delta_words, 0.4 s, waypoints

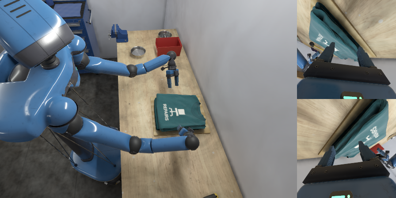R 259 991 462, 6 76 64, -82 -33 47, 74. L 221 990 847, 13 77 -63, 77 32 55, 71. Base. Camera 1991, 2 81 58, 100 -3 0

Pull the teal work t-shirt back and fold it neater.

R right 11 up 8 away 2 tipaway 8 cw 12 tipleft 6 close 5 L right 13 up 9 away 1 tipnear 8 ccw 12 tipleft 5 close 4 B500500500
